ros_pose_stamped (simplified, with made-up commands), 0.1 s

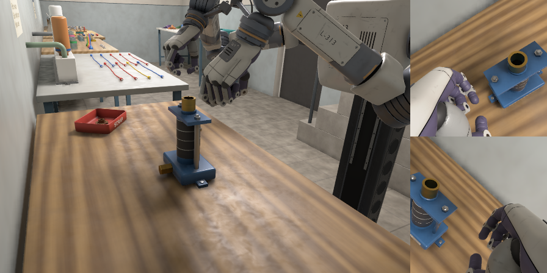R 610 -188 971, -1 14 -99, 99 15 2, 13, tips 18 28 106, 18 66 108, 6 44 74, -10 40 66, -21 39 60. L 641 52 959, -32 -18 -93, -94 20 29, 10, tips 17 -30 107, 18 -65 108, 6 -44 74, -10 -40 66, -21 -39 60. Base. Camera 1021 542 1136, -51 -77 -38, -84 55 3
right_pose: {position: {x: 0.6102, y: -0.1880, z: 0.9706}, orientation: {x: -0.650, y: -0.756, z: -0.052, w: 0.048}}
right_gripper: {position: 0.0126}
right_thumb: {thumb_x: 0.0177, thumb_y: 0.0276, thumb_z: 0.1061}
right_index: {index_x: 0.0176, index_y: 0.0664, index_z: 0.1077}
right_middle: {middle_x: 0.0064, middle_y: 0.0440, middle_z: 0.0739}
right_ring: {ring_x: -0.0099, ring_y: 0.0404, ring_z: 0.0660}
right_little: {little_x: -0.0214, little_y: 0.0393, little_z: 0.0597}
left_pose: {position: {x: 0.6411, y: 0.0524, z: 0.9595}, orientation: {x: 0.632, y: -0.752, z: -0.038, w: 0.184}}
left_gripper: {position: 0.0098}
left_thumb: {thumb_x: 0.0175, thumb_y: -0.0295, thumb_z: 0.1066}
left_index: {index_x: 0.0179, index_y: -0.0647, index_z: 0.1075}
left_middle: {middle_x: 0.0063, middle_y: -0.0439, middle_z: 0.0740}
left_ring: {ring_x: -0.0096, ring_y: -0.0405, ring_z: 0.0656}
left_little: {little_x: -0.0214, little_y: -0.0392, little_z: 0.0597}
base: {forward: 0.0000, left: 0.0000, turn_left: 0.000}

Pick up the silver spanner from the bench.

right_pose: {position: {x: 0.5835, y: -0.2288, z: 0.9417}, orientation: {x: -0.676, y: -0.735, z: -0.043, w: 0.035}}
right_thumb: {thumb_x: 0.0176, thumb_y: 0.0274, thumb_z: 0.1061}
right_index: {index_x: 0.0176, index_y: 0.0664, index_z: 0.1076}
right_middle: {middle_x: 0.0064, middle_y: 0.0440, middle_z: 0.0733}
right_ring: {ring_x: -0.0099, ring_y: 0.0405, ring_z: 0.0661}
right_little: {little_x: -0.0212, little_y: 0.0393, little_z: 0.0597}
left_pose: {position: {x: 0.6267, y: 0.0724, z: 0.9658}, orientation: {x: 0.678, y: -0.699, z: -0.075, w: 0.215}}
left_gripper: {position: 0.0096}
left_thumb: {thumb_x: 0.0174, thumb_y: -0.0298, thumb_z: 0.1065}
left_index: {index_x: 0.0179, index_y: -0.0648, index_z: 0.1076}
left_middle: {middle_x: 0.0062, middle_y: -0.0435, middle_z: 0.0737}
left_ring: {ring_x: -0.0097, ring_y: -0.0406, ring_z: 0.0657}
left_little: {little_x: -0.0210, little_y: -0.0393, little_z: 0.0595}
base: {forward: 0.0000, left: 0.0001, turn_left: 0.000}
